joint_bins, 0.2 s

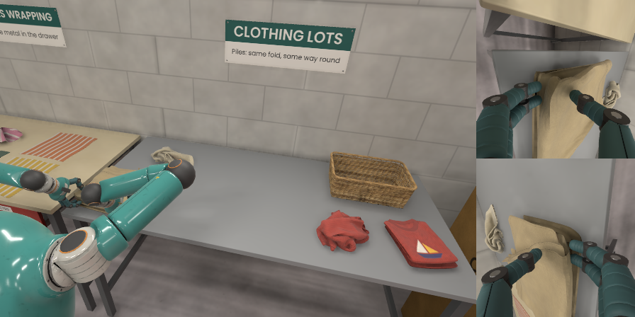R joints 126 58 -93 140 -126 89 117, 467 -93 61, 64 -2 -77, -77 2 -64, 40, tips 0 -29 145, 12 28 146, -12 28 146. L joints 93 67 -59 144 -132 97 91, 478 145 63, 64 -2 -77, 77 -2 64, 40, tips 0 29 145, 12 -28 146, -12 -28 146. Torso joints 356. Base. Camera -275 -675 828, 84 16 -52, 22 -98 4

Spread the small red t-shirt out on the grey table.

128 128 128 129 128 129 129 80 128 128 128 128 128 128 128 128 128 128 128 128 129 128 129 129 81 128 128 128 128 128 128 128 128 128 128 109 128 128
